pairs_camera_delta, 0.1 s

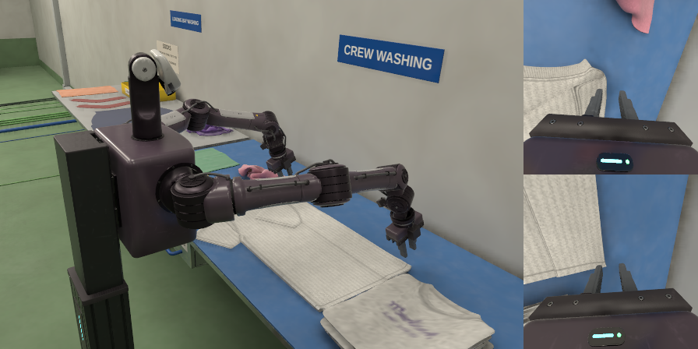R 449 229 1366, 29 78 55, 78 -53 33, 30. L 105 20 1840, 29 78 56, 78 -53 33, 30. Base. Camera 1629, 2 -92 -39

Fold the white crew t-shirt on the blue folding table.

R: position x=-9 y=-6 z=-8 rotation rx=-0.4 ry=-0.3 rz=+0.6 grip=+15 | L: position x=-8 y=-5 z=-13 rotation rx=-0.9 ry=-0.3 rz=+0.7 grip=+15 | base forward=+0 left=+0 turn_left=+0.0
